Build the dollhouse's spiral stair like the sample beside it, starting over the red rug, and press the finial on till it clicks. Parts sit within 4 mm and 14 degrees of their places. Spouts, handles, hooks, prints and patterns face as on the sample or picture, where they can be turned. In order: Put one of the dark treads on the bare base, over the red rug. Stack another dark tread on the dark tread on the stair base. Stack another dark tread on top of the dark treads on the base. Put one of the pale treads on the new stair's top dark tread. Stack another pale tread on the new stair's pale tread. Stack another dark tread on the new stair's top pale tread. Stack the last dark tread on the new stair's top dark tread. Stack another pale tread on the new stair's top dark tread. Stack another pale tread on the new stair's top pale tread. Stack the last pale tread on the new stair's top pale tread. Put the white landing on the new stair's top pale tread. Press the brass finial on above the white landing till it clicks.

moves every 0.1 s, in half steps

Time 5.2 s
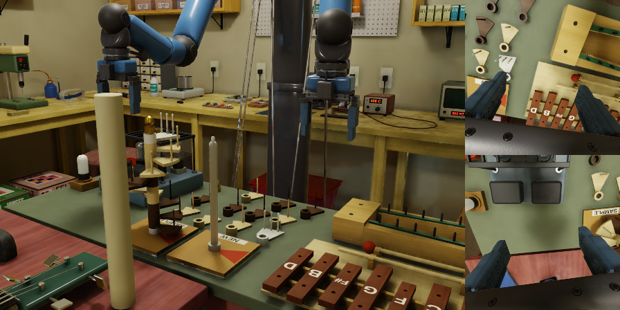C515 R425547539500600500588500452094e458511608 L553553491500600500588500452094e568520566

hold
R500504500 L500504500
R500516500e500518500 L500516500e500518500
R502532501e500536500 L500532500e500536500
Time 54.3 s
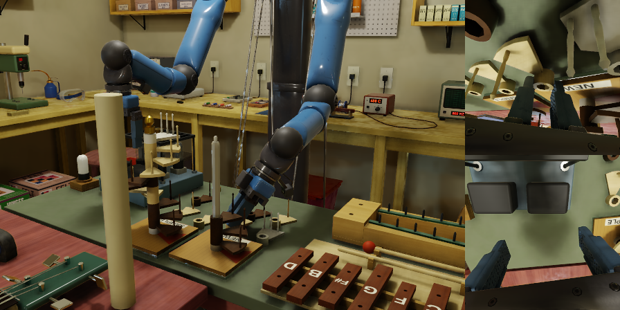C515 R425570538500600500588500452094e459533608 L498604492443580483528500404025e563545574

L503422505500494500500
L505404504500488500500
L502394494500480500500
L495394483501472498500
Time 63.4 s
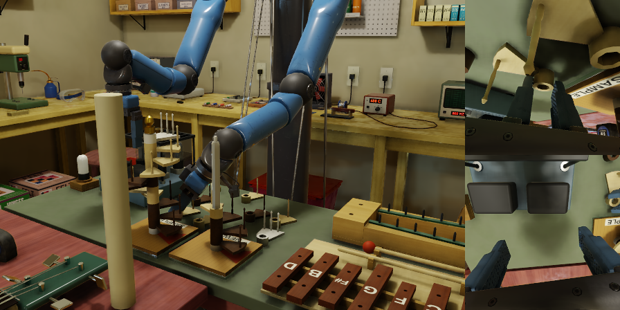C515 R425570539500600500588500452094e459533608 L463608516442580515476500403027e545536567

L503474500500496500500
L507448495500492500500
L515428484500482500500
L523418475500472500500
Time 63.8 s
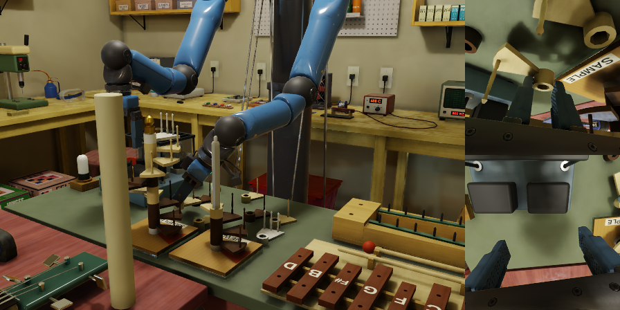C515 R425570538500600500588500452094e459533608 L464601515442580512481500402027e548540570

L528424471500466500500
L529436470500464500500
L529446467500462500500
L530450465500462500500
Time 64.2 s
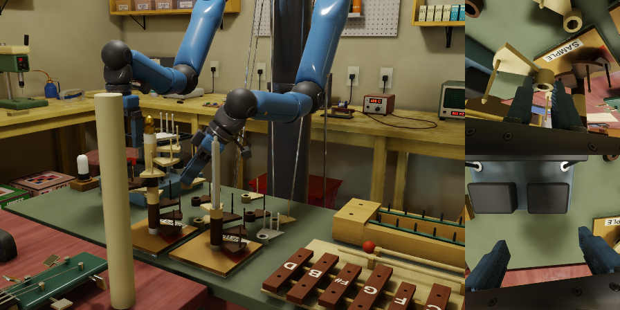C515 R425570539500600500588500452094e459533608 L471583508441580493511500401027e553543575

L531452464500464500500
L533450462500464500500
L532446459500462500500
L531444458500462500500
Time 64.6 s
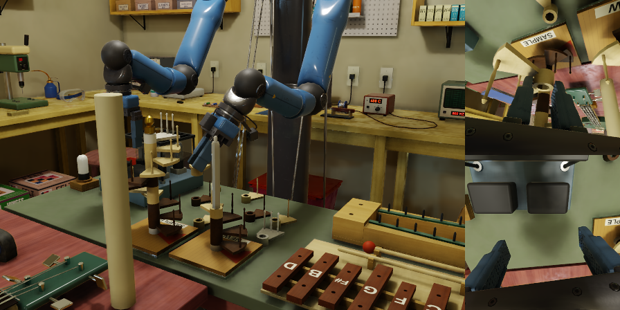C515 R425570539500600500588500452094e459533608 L478572499445580477539500408027e555544576

L526440457500464500500
L523436455500464500500
L522434456500464500500
L521432458500464500500
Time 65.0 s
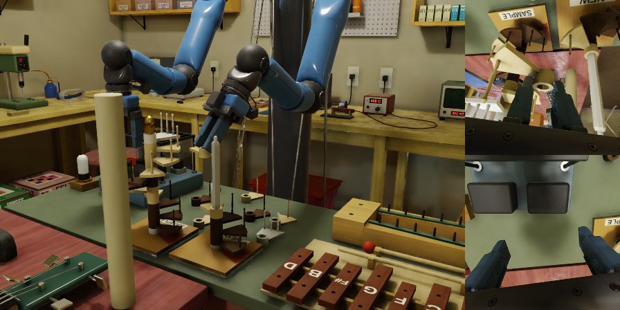C515 R425570539500600500588500452094e459533608 L484558489453580463563500422027e553542572

L520434459500462497500
L518436461500462497500
L517440460500464500500
L515444458500464500500
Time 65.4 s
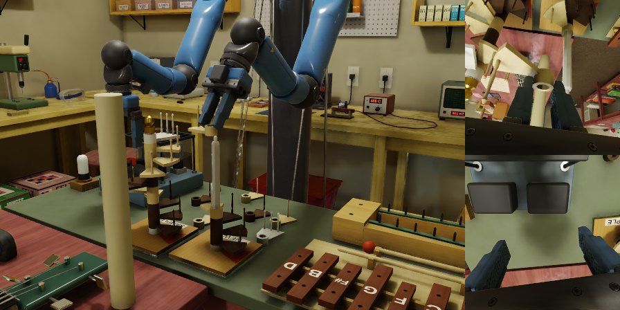C515 R425570539500600500588500452094e459533608 L488544480467581451583500444027e548537565

L514454460500462500500
L511464460500464500500
L509478463498470499500
L506492469498474499500
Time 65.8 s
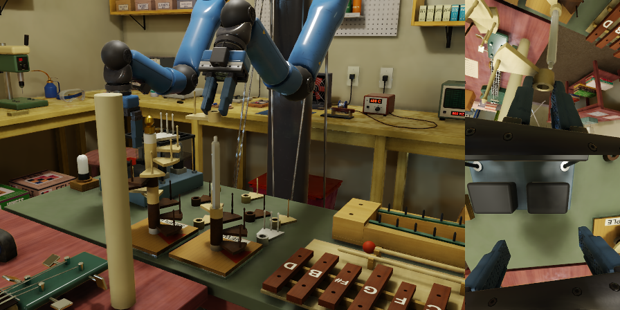C515 R425570539500600500588500452094e459533608 L490536471481581444595500468027e542530559

L504508473500478500500
L501516476500482500500
L502522484500488500500
L501522493499494502500
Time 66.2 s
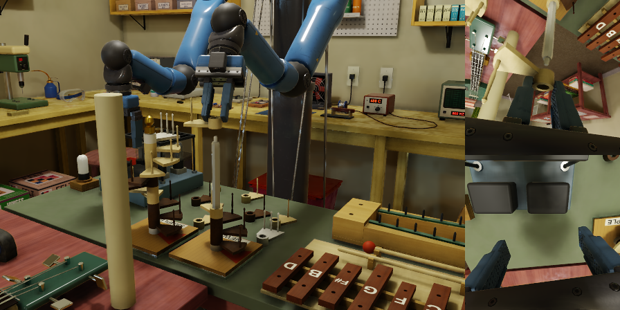C515 R425570539500600500588500452094e459533608 L491538466489581442598500481027e540528557

L500514497
L500502500500498500500
hold
hold
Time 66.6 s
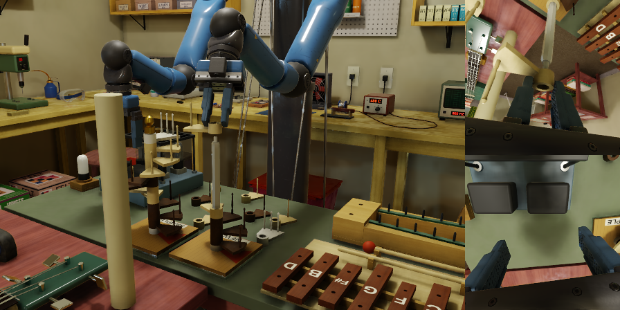C515 R425570539500600500588500452094e459533608 L491541466490581442599500483027e540528557

L500508500500504500500
L502518501497504500500
L502520501
L500518500
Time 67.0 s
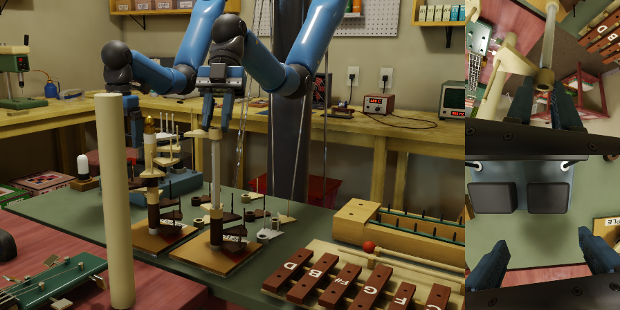C515 R425570539500600500588500452094e459533608 L491544466489580441598500481027e541530559

L500514500
L500512500
hold
hold
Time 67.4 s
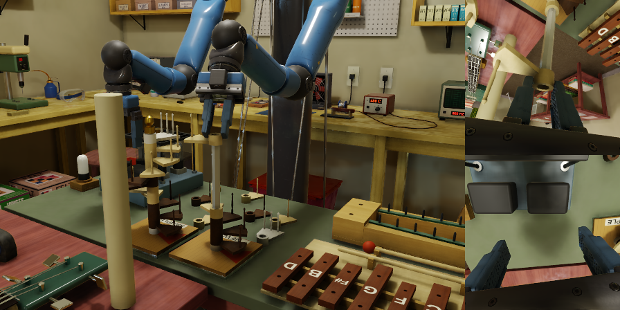C515 R425570539500600500588500452094e459533608 L491547465489580441598500481027e542530559

hold
L502522501
L502548501
L500564500
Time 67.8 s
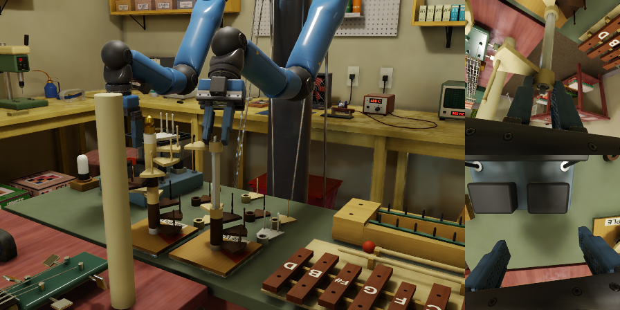C515 R425570539500600500588500452094e459533608 L491552466489580441598500481027e543532561

L500570500
L500576500500502500500
L500578500
L502574501
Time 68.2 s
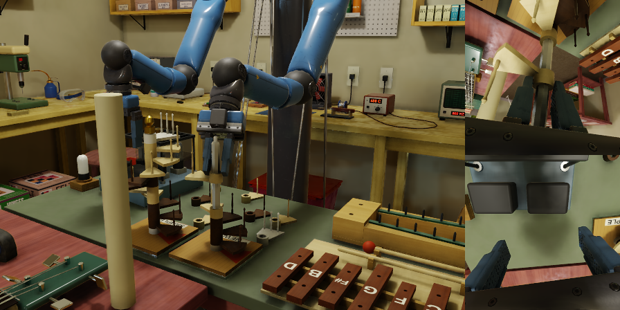C515 R425570539500600500588500452094e459533608 L491569465489580441598500481027e545534563

L502568501
L500550500
L499532502500500500515
L500514503
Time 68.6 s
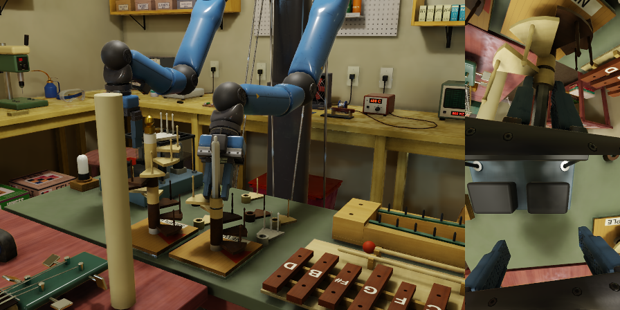C515 R425570539500600500588500452094e459533608 L491581465488580441598500481027e546535564

hold
hold
hold
hold
L503480515
